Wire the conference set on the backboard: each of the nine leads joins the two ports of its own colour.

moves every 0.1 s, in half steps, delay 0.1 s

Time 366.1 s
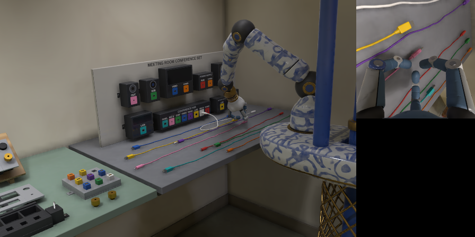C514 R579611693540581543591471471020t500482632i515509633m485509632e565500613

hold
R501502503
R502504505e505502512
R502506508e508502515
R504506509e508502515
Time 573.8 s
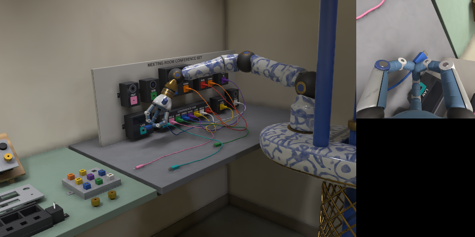C514 R467594626449581471421470554001t500490633i505503629m492506633e578530650

R546470545499538502500t500511492i491495493m514491488e562428508
R547472543499538502500t500512492i489494492m515490487e556428498
R547472543499538502500t500513490i488493490m517489485e550426488
R547470543499538502500t500514490i487493489m517488484
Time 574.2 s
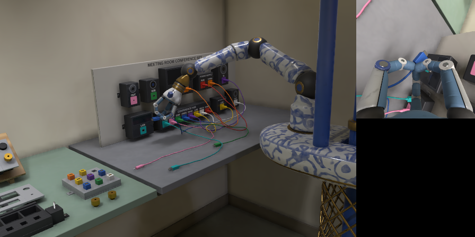C514 R476589636441580486440469574001t500491633i505503630m492506633e590515650

R546470545499538502500
R545472544499538502500m518488483
R545472544500538500500
R545472542500538500500i487492489
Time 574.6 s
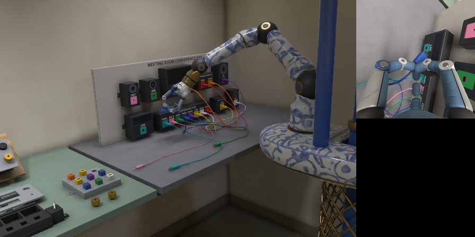C514 R486583646439579502463469588000t500491633i505503630m492507633e598499642

R544472541502538501500
R544472541502538501500
R544470541502538501500e507446436
R545472544502540501500e505454439
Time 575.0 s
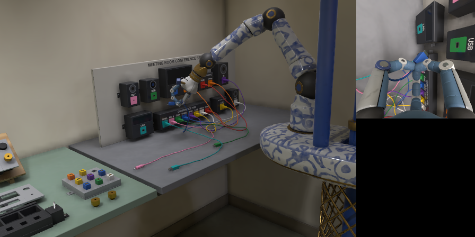C514 R495577655440578519489468594000t500491633i505503630m493506633e600486629

R545472544502540501500e502460440
R543472543501540503500e500466441
R543472543502538501500e499474447
R534476547502538501500t500514489
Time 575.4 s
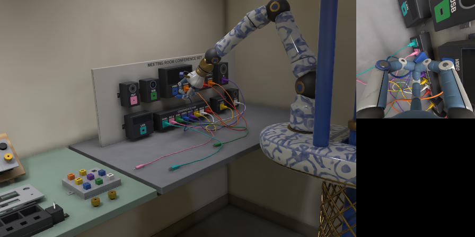C514 R505572665447577536516467593000t500491633i505503630m493506633e601479617

R521480550502538501500
R498492551502536501500
R479502548501530498500t500513491i488493491m516489485
R469508540501522498500t500513490i487493490m517488484
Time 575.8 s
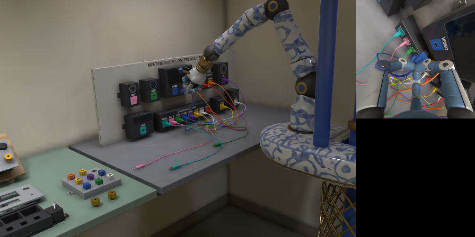C514 R506570675457576548539467586000t500491633i505503630m493506633e595480615

R472508531502516501500t500514489i486492488m518487483
R484504517t500513490i488493490m516488485
Rt500512492i489494492m515489487
Rt500511492i491495493m514490488
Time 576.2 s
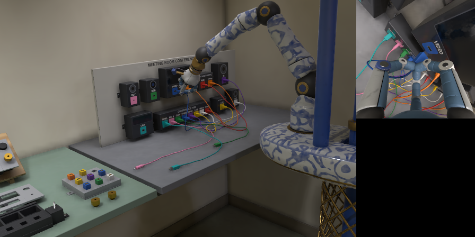C514 R502571680460576552545467583000t500491633i505503630m493506634e590483617

hold
hold
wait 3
R497498501499502502500
R494496503496502503500
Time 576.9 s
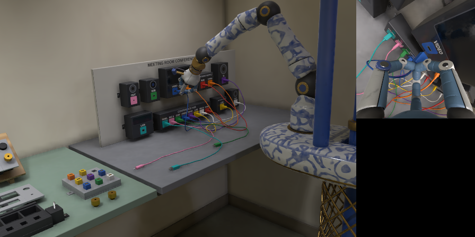C514 R502570680460576552545467583000t500491633i505503630m493507634e590483617

R492496507495500504500
R494496508494500506500
R493496505494500506500
R494498506
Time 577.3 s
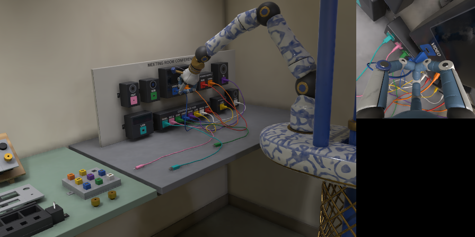C514 R500570681458576550547471584000t500491633i505503630m493507634e591484619

R497502505497500501500
R500504504
R500504504
R499504506
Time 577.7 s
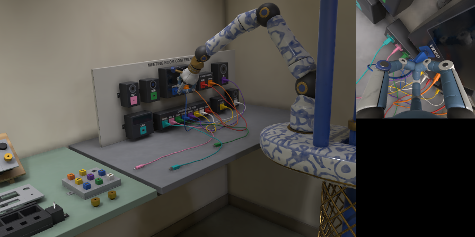C514 R500570682457576548547473584000t500491633i505503630m493507634e591485621

R499504506
R497500505
R494498506t500512491i489494491m515489486
R494498506t500513490i487493490m517488484
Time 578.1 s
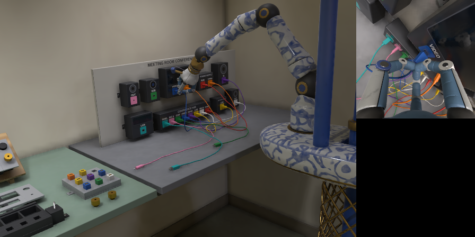C514 R500571682457576548547473584000t500491633i505503630m493507634e591485621

R494500508t500514489i486492488m518487482
Rt500515489m519487482
R494500506
hold
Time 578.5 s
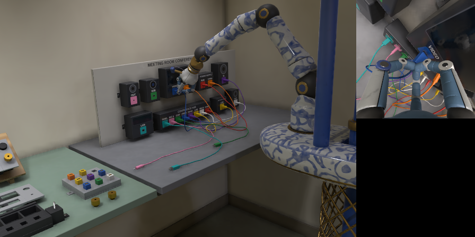C514 R499571683457577548547473584000t500491633i505503630m492506634e590486622

hold
R494500508
R492500511
R488500514
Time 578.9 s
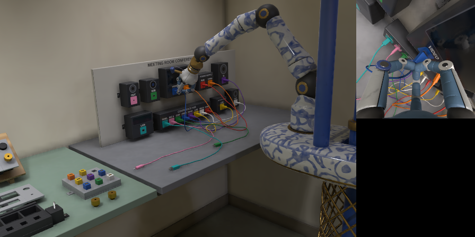C514 R499570683457577548547473584000t500491633i504503630m492506634e590486622

R486500518
R486500518t500515488
R490502515
R489500512
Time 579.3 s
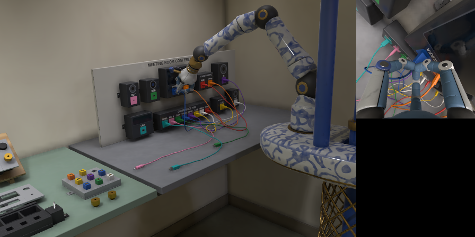C514 R498570684458577548547473584000t500491633i504503630m492506634e590487623

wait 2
R495500504t500513490i489493490m517489484
R502498496t500505494i497498496m508494491
Rt500496498i507504501m497500497
R502498496t500492499i511506502m493503498
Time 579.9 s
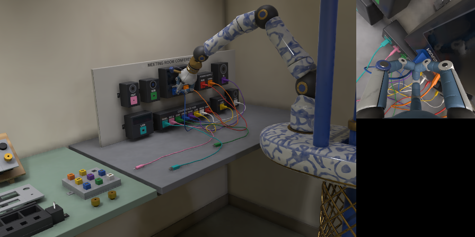C514 R498570684457576548547473584001t500490633i505503630m492506634e590486622

Rt500491500i510506503m492503499
R504496497t500494501m493503501
R510492490500498500500t500498500m497501500
R520484479500496500500
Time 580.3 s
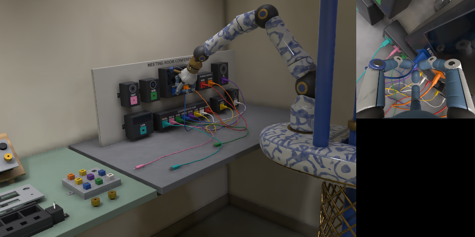C514 R498570683457576548547473584019t500482632i514508632m484509632e591485621

R531478462500492500500t500501500m501500500e538472479
R538478445500486500500
R540488424499476497500
R536500406499468497500
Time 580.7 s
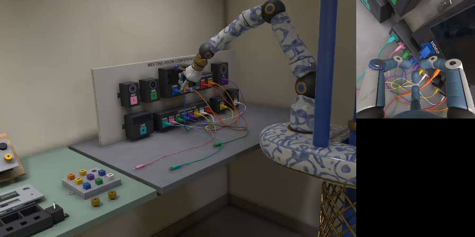C514 R505566674453576545540472587019t500483632i515509632m485509632e600478615

R527514399499464497500
R514524397499462497500
R500532398499460497500
R490536400499460497500
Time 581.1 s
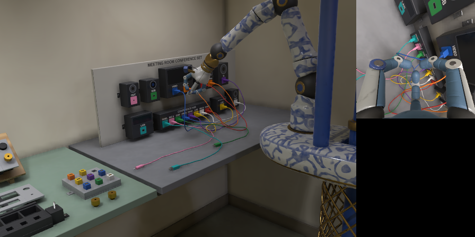C514 R510569653445577533516471594019t500483632i515509632m485509632e605474608

R484540398498460495500
R477542397498460495500
R477542399499460497500
R478540400501462498500
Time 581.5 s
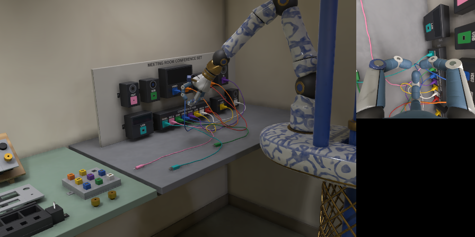C514 R506577632440579516488471595019t500483632i515509632m485509632e602475609

R481540399499462497500
R482538398499460497500
R485538399499460497500
R489538397501462498500
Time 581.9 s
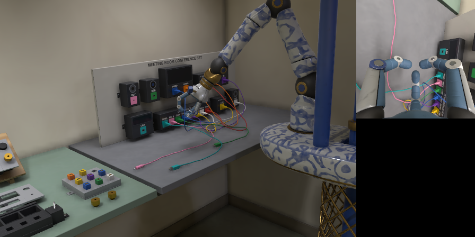C514 R502585611439580500462472588019t500483632i515509632m485509632e595478610

R491538398501462498500
R492536396501460498500
R491536398501462498500
R491536398501462498500
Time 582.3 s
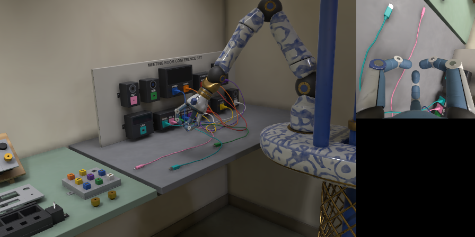C514 R500593589443580484439471574019t500483632i515509632m485509632e586481608

R491538398502462496500
R490542404501462498500
R486550424503468499500e438540490
R485556447502474501500e440540486
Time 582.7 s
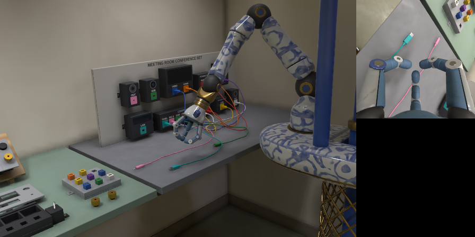C514 R497601569450582471421472554019t500483632i515509632m485509632e574489607

R486550470500482500500e453536491
R489540487500488500500
R493522496
hold
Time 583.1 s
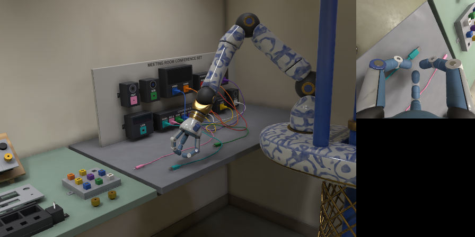C514 R495611563454582466415471544019t500483632i515509632m485509632e566495606

hold
hold
hold
R499502497
R498506495500498500500
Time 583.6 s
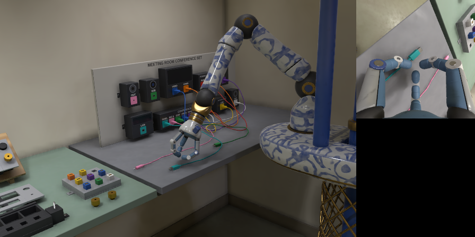C514 R495611563454582466415471545019t500483632i515509632m485509632e566495605

R499508493500496500500
R498510495
R498510495500498500500
R498510495500498500500
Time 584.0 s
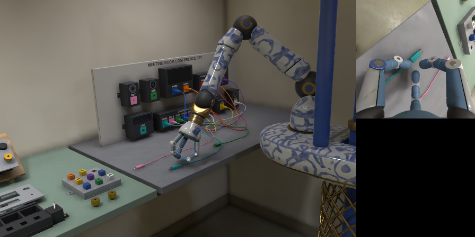C514 R494613562455582465414471543019t500483632i515509632m485509632e564496605

R498510495500498500500
R497510496500498500500
R497510496
R496510498
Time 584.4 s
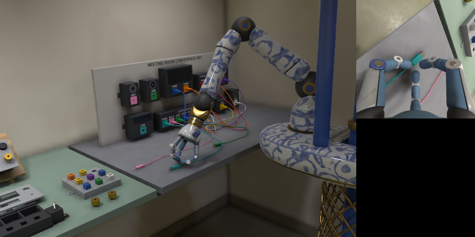C514 R494615560455582464414471542019t500483632i515509632m485509632e562498603

R497510496
R498510499
R500510500
R500512500
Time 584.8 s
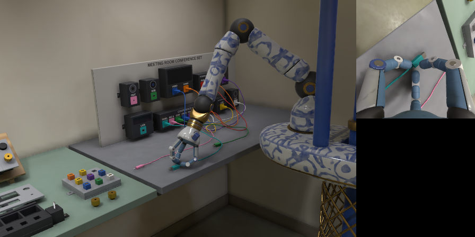C514 R493617560455582464414471542019t500483632i515509632m485509632e561499601

R500512500
R501510498
R500500500
hold
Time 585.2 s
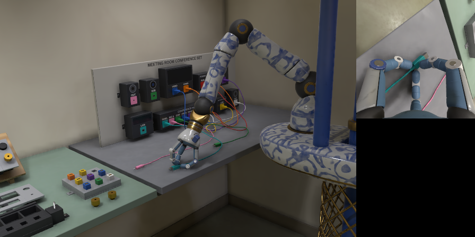C514 R493619560455582464414471542018t500484632i515509632m486510632e560499600

Rt500498501
Rm499499501
Rt500498501
hold
Rt500502501i498499500m502498500
R500502500t500505500i496498500m504497500
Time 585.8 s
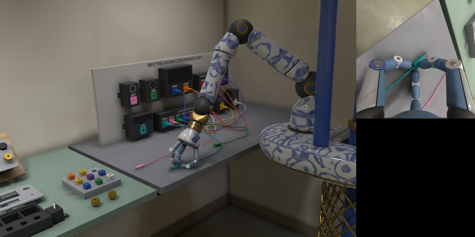C514 R493619560455582464414471542019t500483633i515509632m485509633e560499600

R500504500
R497506501t500505500i496498500m504497500
Rt500504500i498499500m504497500
R497506501t500503498i495497497m505497497
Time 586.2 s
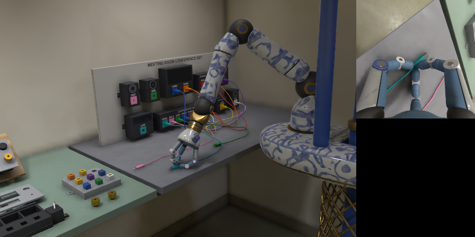C514 R493619560455582464414471542011t500487634i513507633m489507634e560499600

Rm505497496
hold
Ri496498498m504497496
hold
R498504499i499499500
R500498500
R501492503
R504482505t500503498i498499500m503497498
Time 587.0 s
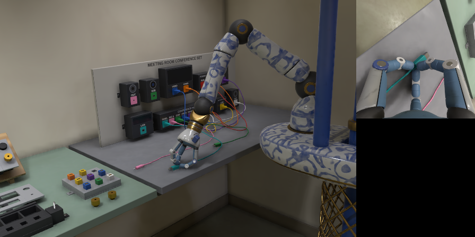C514 R493619560455582464414471542007t500488632i510505630m491506631e560499601

R508476506i497499500
R510472507t500504498i496498499m504496498
R510472507t500504498i496498498m504496497
R508476506i496498497m506496496
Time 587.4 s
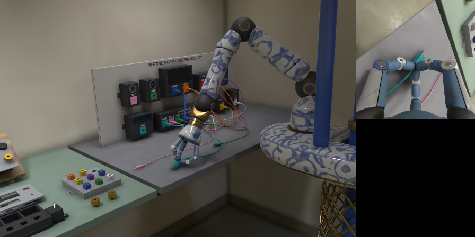C514 R495614561455582464414471542004t500489631i507504630m492506632e565496606

R506482506t500505497i496498497m507495495
Rt500506497i496498498m508495495
R502498501i495497498m508494494
Rt500507496i495497497m509494493
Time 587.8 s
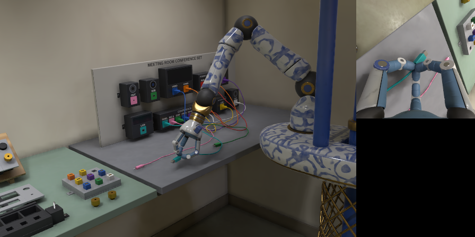C514 R496611562455582464414471542002t500490632i506503629m492506632e567496610

Rt500508495i493496496m510493492
R502496501i493496495m511492491
R506478506500504500500t500509494i492496494m512492490
R509456514499510502500
